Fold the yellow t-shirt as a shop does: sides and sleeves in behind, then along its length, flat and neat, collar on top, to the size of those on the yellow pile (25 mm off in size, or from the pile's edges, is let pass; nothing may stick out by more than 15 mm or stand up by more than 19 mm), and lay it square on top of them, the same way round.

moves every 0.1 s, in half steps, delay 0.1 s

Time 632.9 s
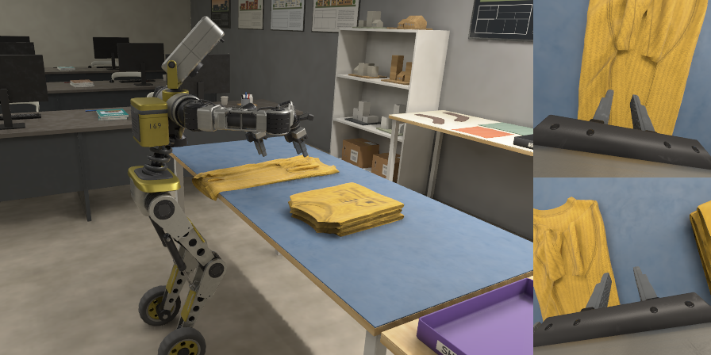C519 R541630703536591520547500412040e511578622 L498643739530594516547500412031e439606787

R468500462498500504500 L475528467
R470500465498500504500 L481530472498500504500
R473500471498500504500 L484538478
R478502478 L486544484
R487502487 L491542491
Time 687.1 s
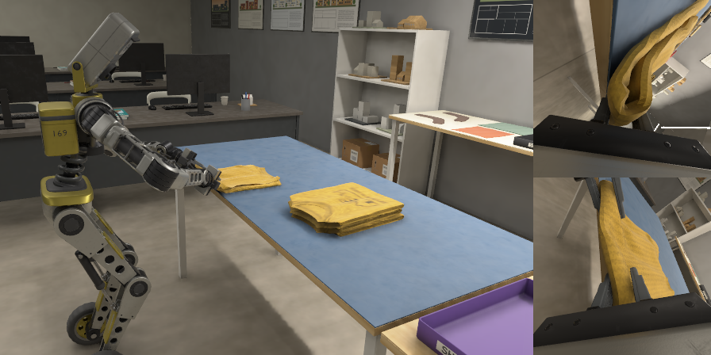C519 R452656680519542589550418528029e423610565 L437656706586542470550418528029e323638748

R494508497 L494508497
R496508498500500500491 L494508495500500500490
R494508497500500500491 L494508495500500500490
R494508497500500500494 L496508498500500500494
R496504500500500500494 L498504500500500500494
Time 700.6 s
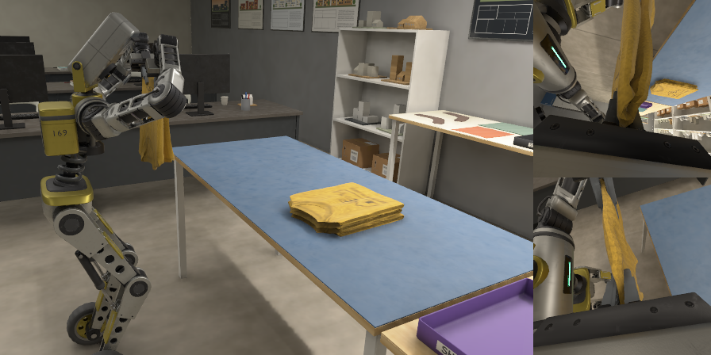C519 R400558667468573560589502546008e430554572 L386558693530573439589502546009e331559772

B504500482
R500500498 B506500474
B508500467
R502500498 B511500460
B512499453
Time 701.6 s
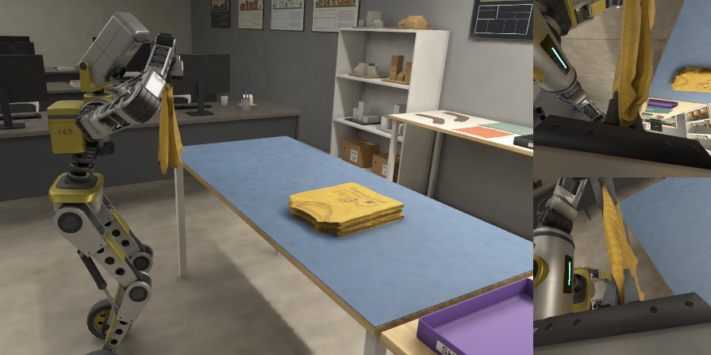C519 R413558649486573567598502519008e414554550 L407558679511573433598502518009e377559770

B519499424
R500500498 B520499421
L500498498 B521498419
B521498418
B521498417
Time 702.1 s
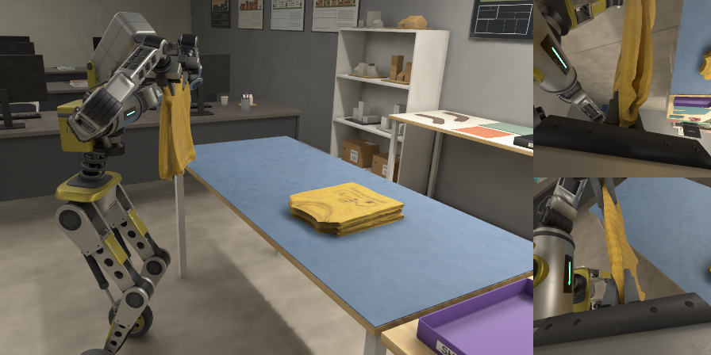C519 R420558629506573568599502489008e392554534 L423558659491573432599502489009e420559755

B520499417
B520499418
B520498420
B520498422
B519499425
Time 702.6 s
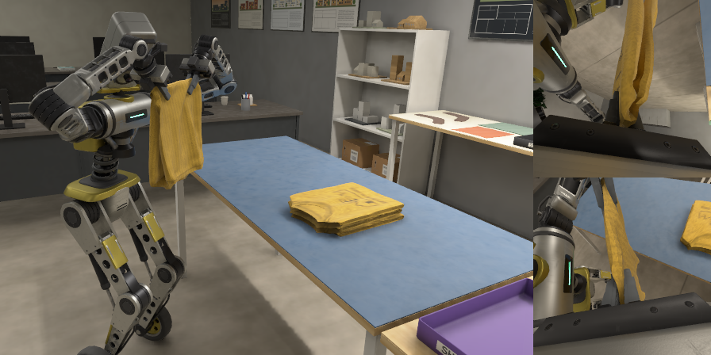C519 R420558606527573563591502459008e364554524 L433558633471573438591502459008e460559725

B518499428
L500500502 B517499432
R500500500 B516499437
B515499442
B513499448
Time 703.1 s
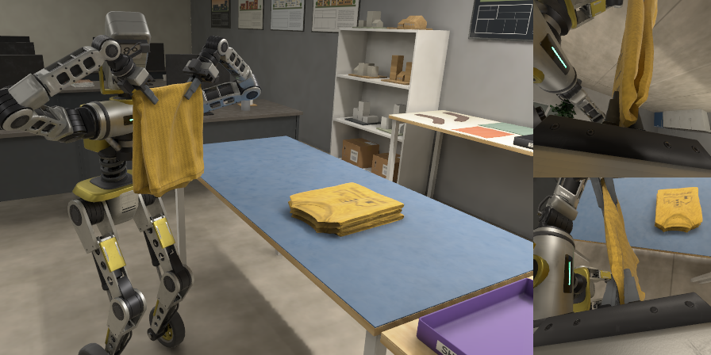C519 R415558586543573553577502436008e340554522 L434558610455573449577502436008e485559691

B511500454
B510500461
B508500467
B507500475
L500500502 B505500482
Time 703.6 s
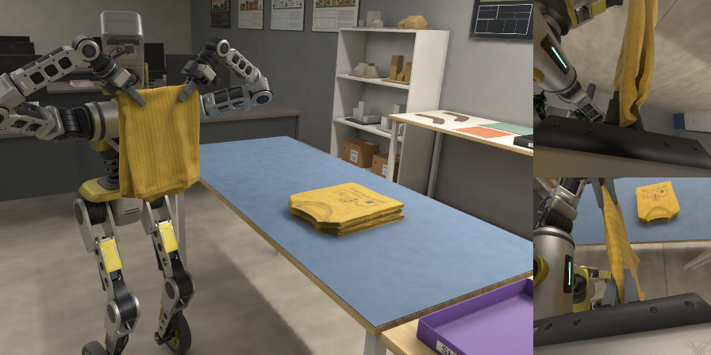C519 R409558575551573546565502424008e324554525 L432558595447573457565502424008e496559667

R502500502 B502500490
B502500497
B508500500
B518500500
B529500500
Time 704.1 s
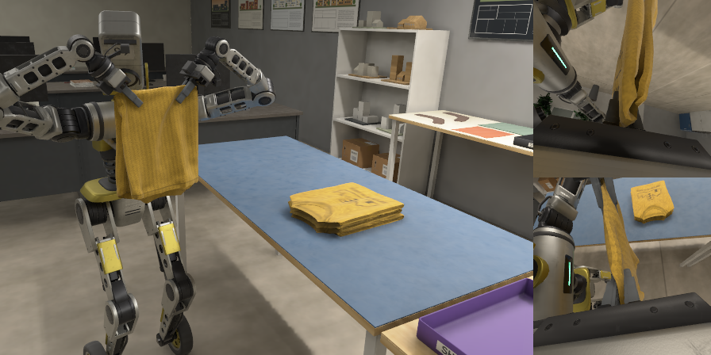C519 R408558573552573544563501422008e322554525 L432558592446573458563502422008e499559661

R502500496 L502500498 B539500500
B547500500
B554500500
B559500500
B563500499
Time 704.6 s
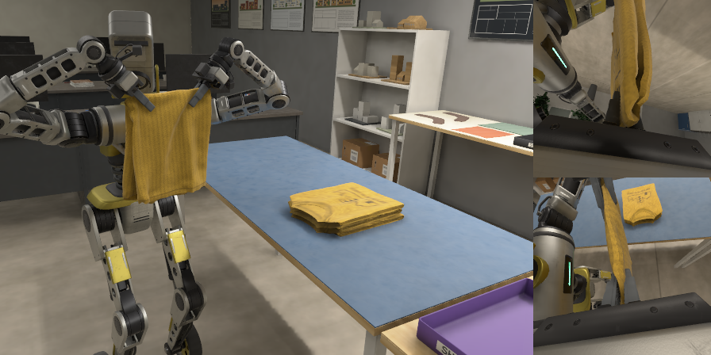C519 R422558556552573544563502422008e336554508 L446558575446573458563502422008e513559644

B566500499
B567500500
B565500500
B562500500
B558500500
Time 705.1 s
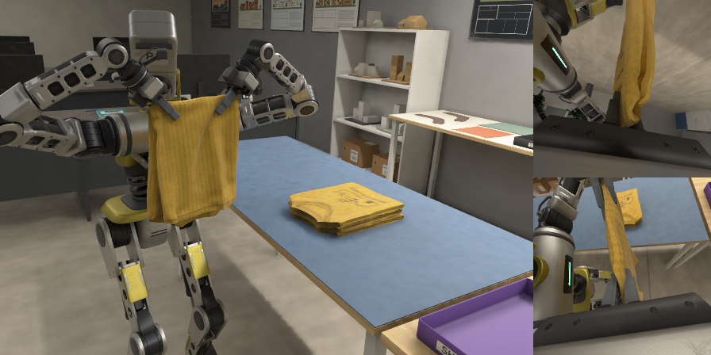C519 R445558527552573544563502422008e358554480 L469558546446573459562502422008e535559616

B552500500
B544500500
B536500500
B526500500
B516500500
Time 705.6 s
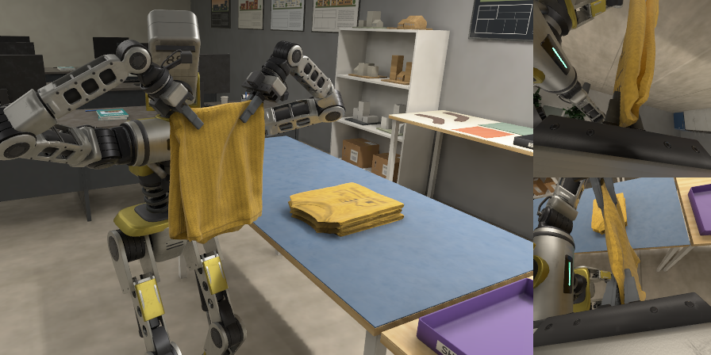C519 R462558506552573544563502422008e375554459 L486558525446573459562502422008e552559595

hold
B501500504
B502500510
B505500518
B507500525
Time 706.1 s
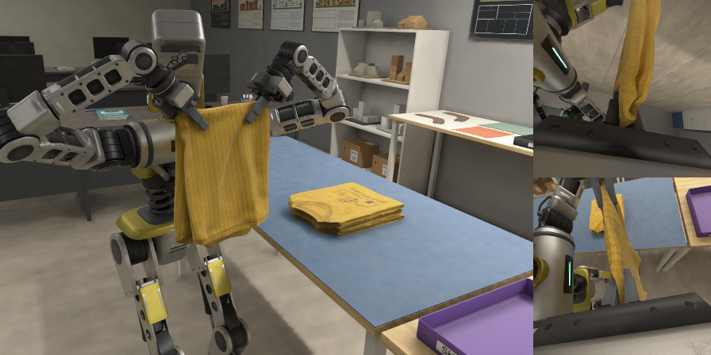C519 R465558504552573544564502423008e380554455 L489558523447573458563502423008e555559593

L502500500500500500500 B508500531
B509500538
B511500544
R502500500 B513501550
B514501555
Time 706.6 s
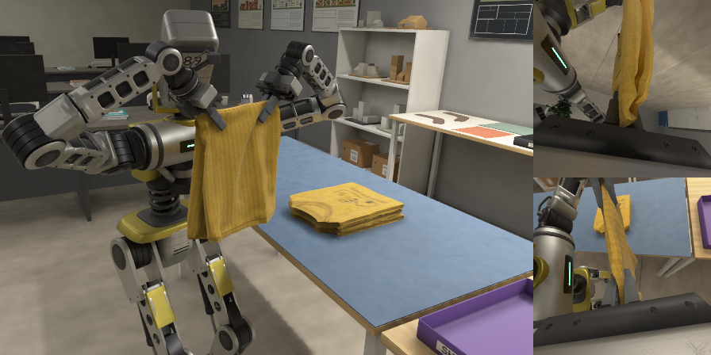C519 R476558505546573551573502432008e397554445 L497558527453573451573502432008e553559606

B515501561
B516501565
B517501569
B518501573
L500500502500498500500 B519501577
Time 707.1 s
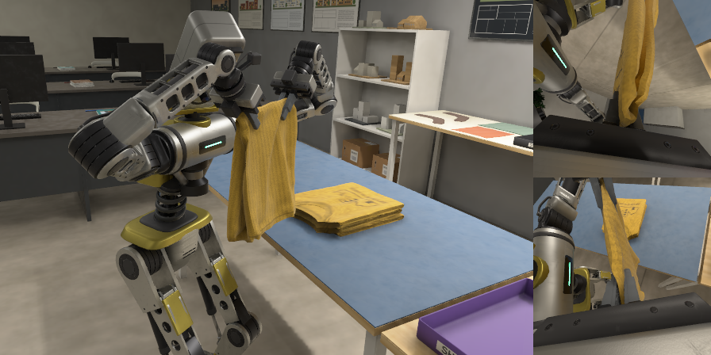C519 R496558511533573560587502450008e433554435 L511558538465573441587502450008e547559627

B519502579
R500500502500498500500 B520502581
R500500502 B520501582
B520501583
B520502583
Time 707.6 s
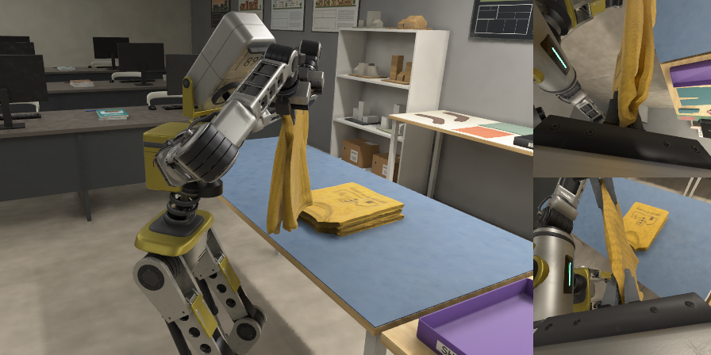C519 R518558526513573567598502480008e481554434 L524558556485573433598502480008e532559652

B521502583
B520501582
B520501581
B519502579
B519502576
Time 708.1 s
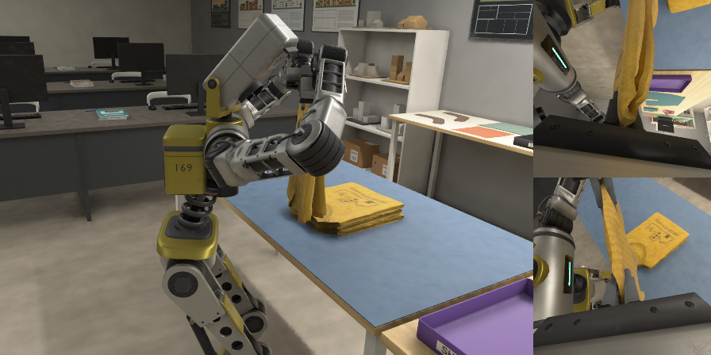C519 R535558548491573568599502511008e529554449 L532558578506573432599502511008e509559671

B518501572
B517501568
B515501564
B514501559
B513500554
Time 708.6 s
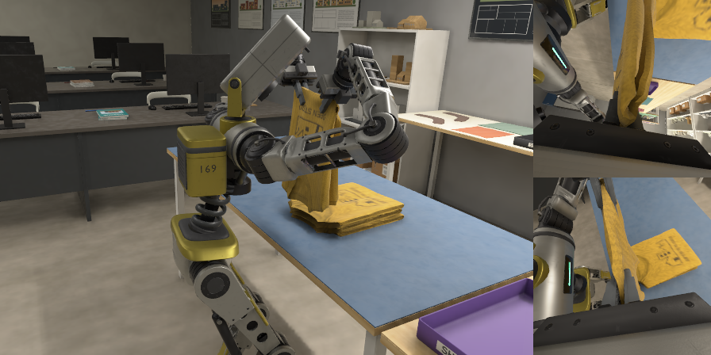C519 R544558570473573563593502537008e564554473 L532558598524573436593502537008e485559682

B512500549
B511500543
B509501536
R500500498 B507501530
B506500523
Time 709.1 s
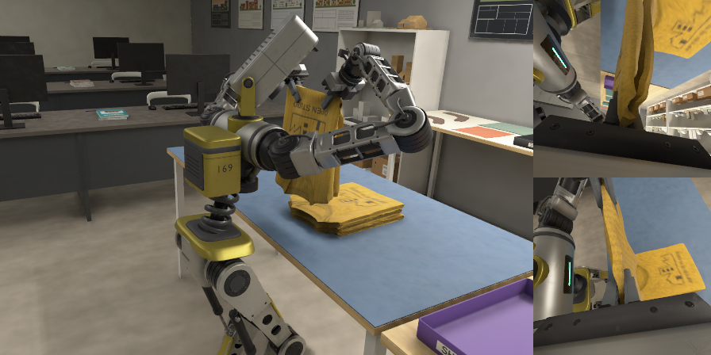C519 R546558585463573557585502553008e583554493 L530558611535573442585502553008e468559685

B504500516
L502500498 B502500509
hold
hold
hold
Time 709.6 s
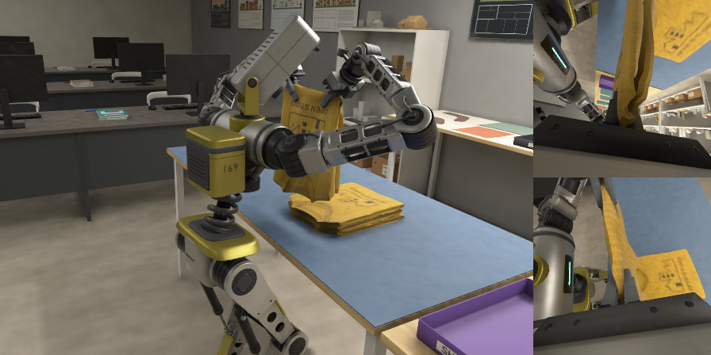C519 R546558590460573555582502558008e588554500 L528558614538573444582502558008e463559685

hold
hold
hold
hold
hold
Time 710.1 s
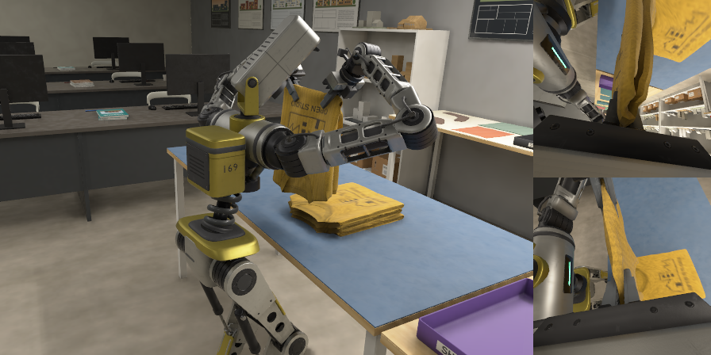C519 R546558589460573555582502558008e588554500 L528558614538573444582502558008e463559685

hold
hold
hold
hold
hold
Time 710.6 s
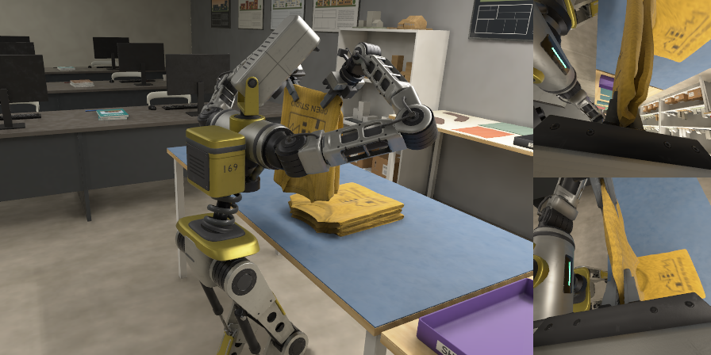C519 R546558589460573555582502558008e588554500 L528558614538573444582502558008e463559685

hold
hold
hold
R496502496 L496502496
R491504489 L493504491e488492499
R490506485 L491504487500502500500e484488498
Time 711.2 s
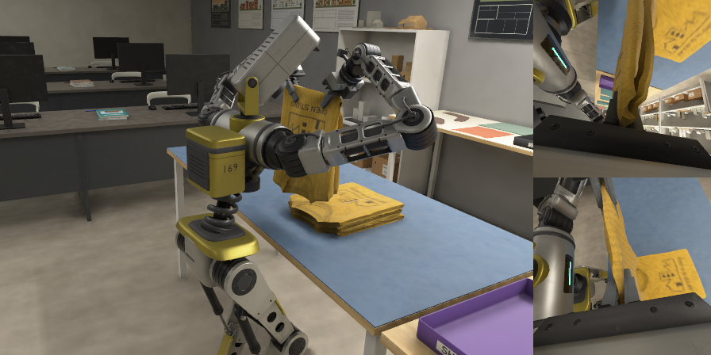C519 R546559589460573555582502558008e588554499 L528559614538573444582502558008e463559685

R488506485500502500500 L491506487e488492499
R488508485 L491508487e492496499
R488508485500502502500 L490510485498502502500e492496499
R488510483498502502500 L490510485e492496499
R488512483 L489512487500502500500e492498499
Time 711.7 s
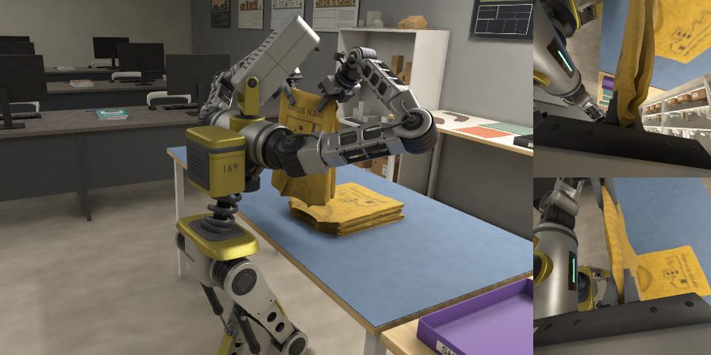C519 R542561585460573556583503556008e587555495 L525561610536573442583503556008e460557685

R488514485500502500500 L489514487500502500500e490498499
R487516487 L487516489500502502500e488498499
R487516489500500502500 L487516489e488500501
R489518491498500502500 L489518491e488500501
R489524491 L489522493498500502500e486506502
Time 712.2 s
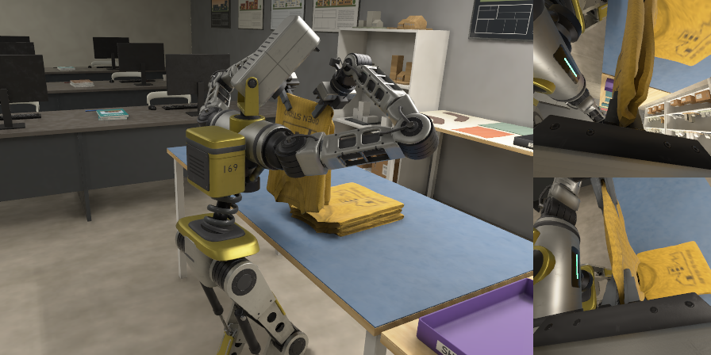C519 R539565581461573556584503555008e585558491 L522565606535573442584503554008e458556685

R489528491 L489526493e484508502
R489530493500500502500 L489532493e484508502
R489532493 L489532493e486510502
R490534495 L492534495e488512503
R496536498498498502500 L496536500498500502500
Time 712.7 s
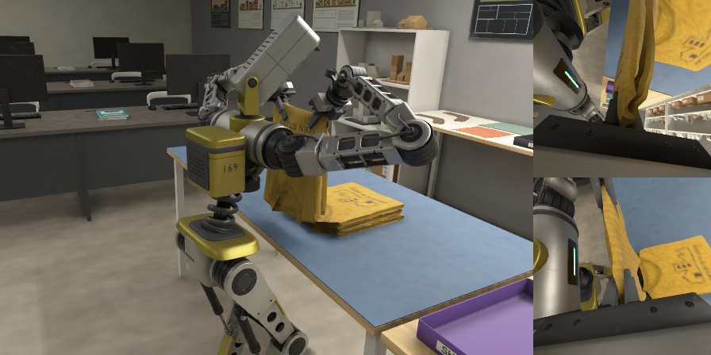C519 R536573579460573556584505554008e585560488 L519573604534573441584504554008e454558685

R504536500 L502536502498500504500
R510538505498500502500 L509536507
R515534510 L515534510500498502500
R519530512500500502500 L519532512500498502500
R523526514 L523526514
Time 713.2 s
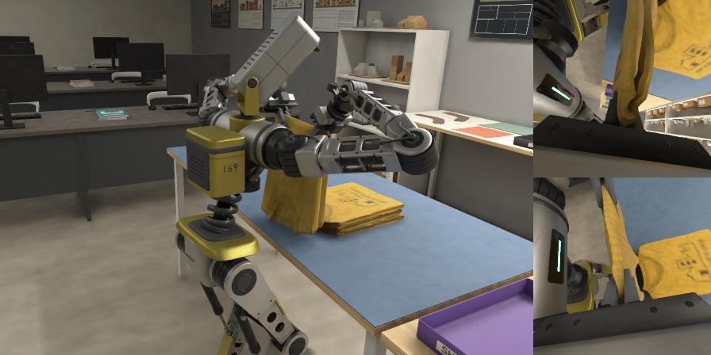C519 R538583580459573554584507554008e585565486 L521583606533573440584507554008e453563686

R526522517498500502500 L528520517
R532518520 L532518521498500502500
R536516522 L534516524
R538516524 L538516524
R538516524500500502500 L538516524
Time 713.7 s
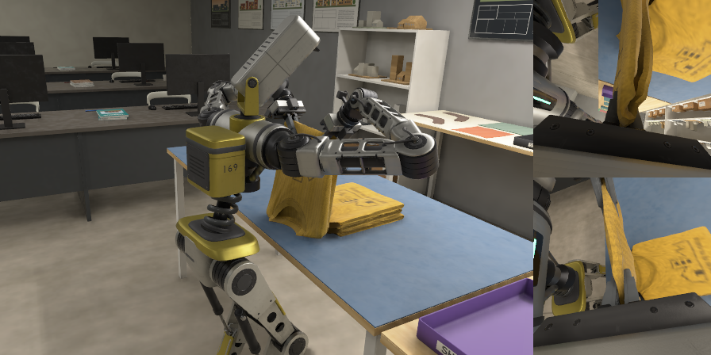C519 R546589585458573554584508554008e587568488 L530589611532573439584508554008e456566687

R536518524 L538518524500498502500
R536520522e506504515 L536520524
R536522522e506504515 L534520522
R534522522500500502500e506504515 L534520522
R534522522 L536522524
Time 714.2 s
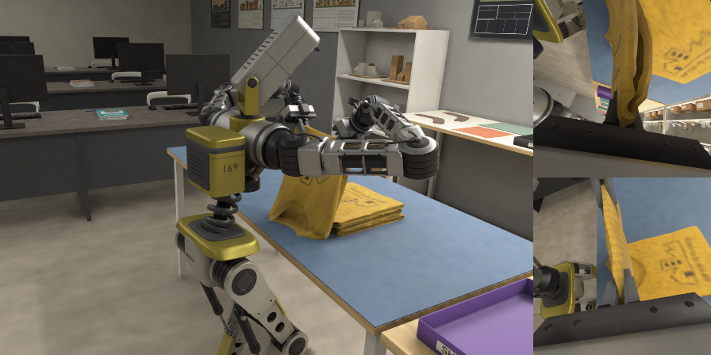C519 R556594592457573553583509554008e589570492 L539594617531573439584509554008e462569687

R534522522 L534524522498500502500
R534524522498500500500 L534524522
R534524522 L534524522
R532524521 L534522522
R532524521 L532524521
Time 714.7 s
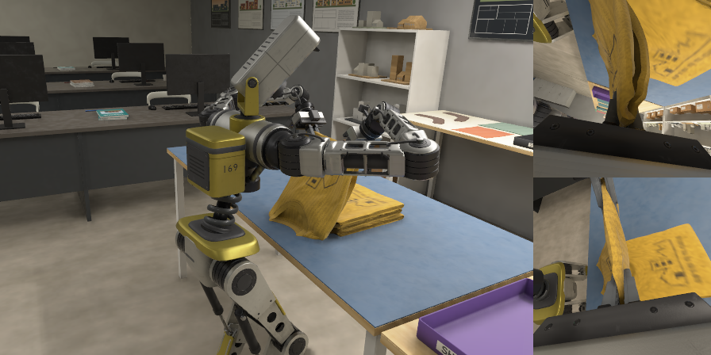C519 R565601598456573553583511554008e591573497 L549601623530572438584510553008e467572687

R534524522 L532524521500498500500
R532524520 L534524522
R532524520 L532524520
R530526519 L532524520
R530526519 L532526521
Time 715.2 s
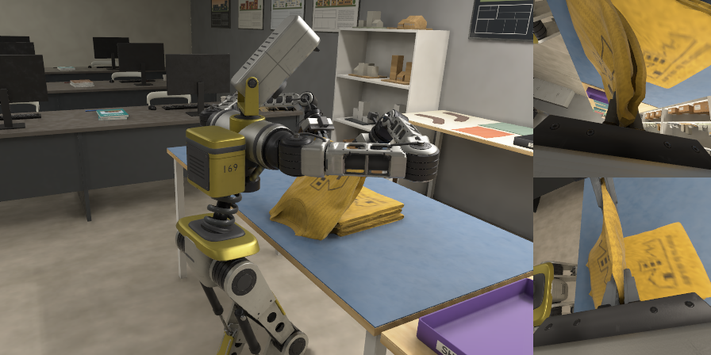C519 R574607604456573553583511554008e593576503 L558607629531573438584511554008e473576687

R530526519 L530526519
R530526519 L528526519
R526526519 L528526519
R526526517500500502500 L528526519500498502500
R526526517 L526526517
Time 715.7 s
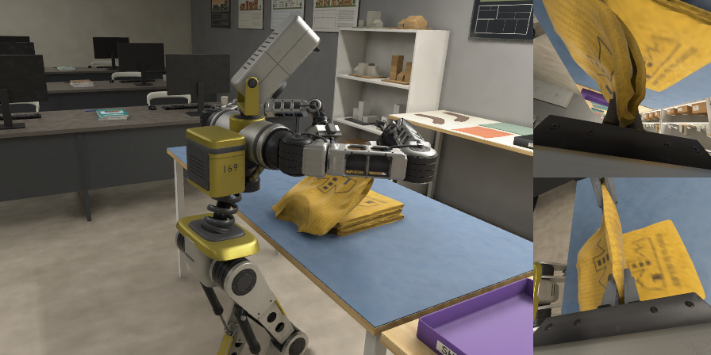C519 R582615609456573553583511554008e595579508 L566615634530572438584511554008e478579685

R527526515 L524524517
R525526515 L524524517
R523524514 L525526515500500502500
R522524516498500502500e502502520 L523526514
R523524514 L523524514
